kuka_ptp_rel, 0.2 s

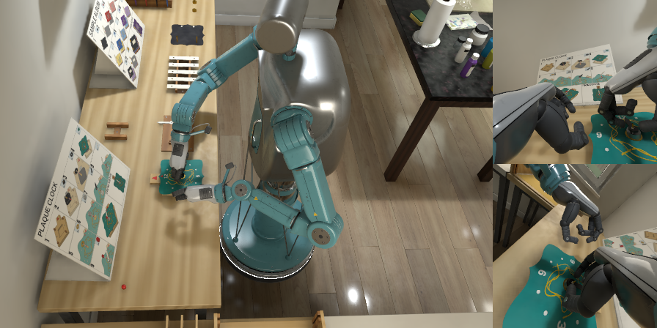R joints 52 4 -68 93 45 -68 -2, 394 128 36, 0 0 -100, 26 97 0, 8, tips 18 30 107, 18 63 108, 7 43 71. L joints -26 36 -13 136 -33 -36 95, 388 223 61, 58 -40 -71, -80 -44 -41, 12, tips 18 -28 107, 18 -66 108, 6 -43 74. Torso joints 307. Base. Camera 313 1066 1333, -9 -60 -79, -100 4 8

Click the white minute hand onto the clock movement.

R: PTP_REL {A1 1.04, A2 1.34, A3 1.18, A4 2.74, A5 1.36, A6 -2.14, A7 0.61}
R: GRIP(18.4)
R: SET_thumb({thumb_x -1.0, thumb_y -6.1, thumb_z 0.0})
R: SET_index({index_x -0.9, index_y 6.6, index_z 0.1})
L: GRIP(11.8)
